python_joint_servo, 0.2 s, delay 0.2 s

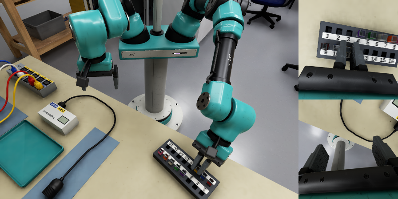R joints -7 33 99 -25 54 23, 636 -256 993, 0 0 -100, 0 -100 0, 94. L joints -11 69 52 9 34 -51, 881 41 861, 41 -47 -78, -77 -64 -2, 12. Camera 1111 -129 1412, -68 5 -73, 7 100 1
right.servo_j([-0.129, 0.574, 1.722, -0.435, 0.939, 0.405])
right.gripper.move(0.094)
left.servo_j([-0.185, 1.197, 0.901, 0.163, 0.600, -0.887])
left.gripper.move(0.012)

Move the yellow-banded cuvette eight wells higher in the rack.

left.servo_j([-0.184, 1.206, 0.883, 0.157, 0.621, -0.876])
left.gripper.move(0.027)
